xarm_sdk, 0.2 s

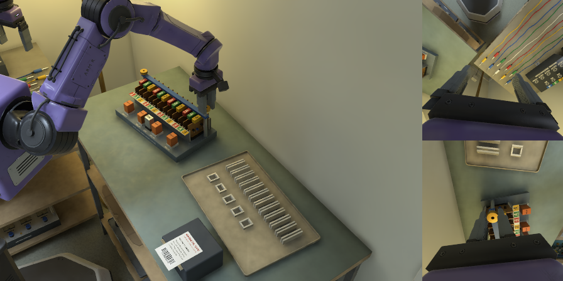R 519 -424 157, 0 -1 -100, -93 38 0, 25. L 444 217 266, 0 0 -100, 0 100 0, 94. Base. Camera -435 -858 1018, 66 29 -69, 40 -91 0
right.set_servo_cartesian([519.0, -423.6, 156.5, 179.9, -0.4, -112.1])
right.set_gripper_position(223)
left.set_servo_cartesian([443.5, 217.2, 265.8, 180.0, 0.0, -179.9])
left.set_gripper_position(850)
base.move(0.0, 0.0, 0.0)

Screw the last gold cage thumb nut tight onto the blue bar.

right.set_servo_cartesian([523.5, -418.7, 154.8, 180.3, -0.2, -111.6])
right.set_gripper_position(110)
left.set_servo_cartesian([443.2, 216.6, 266.2, 180.0, 0.0, -179.9])
base.move(0.2, 0.0, 0.0)
